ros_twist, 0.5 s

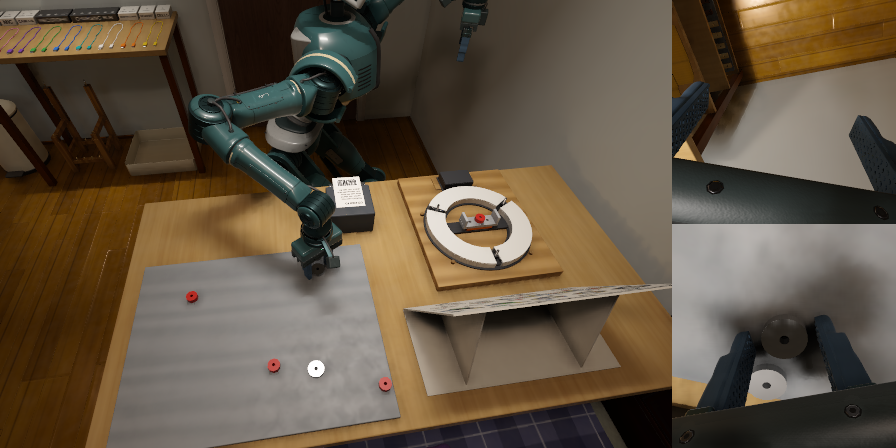R 149 -590 22, -1 0 -100, -59 -81 1, 48. L 389 150 265, 0 0 -100, 0 100 0, 110. Base. Camera 321 -1083 792, -16 63 -76, 96 27 1

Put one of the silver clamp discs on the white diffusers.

right_twist: {linear: {x: 0.000, y: 0.000, z: 0.000}, angular: {x: 0.00, y: 0.00, z: 0.00}}
right_gripper: {position: 0.000}
left_twist: {linear: {x: 0.000, y: 0.000, z: 0.000}, angular: {x: 0.00, y: 0.00, z: 0.00}}
left_gripper: {position: 0.110}
cmd_vel: {linear: {x: 0.000, y: 0.000}, angular: {z: 0.000}}
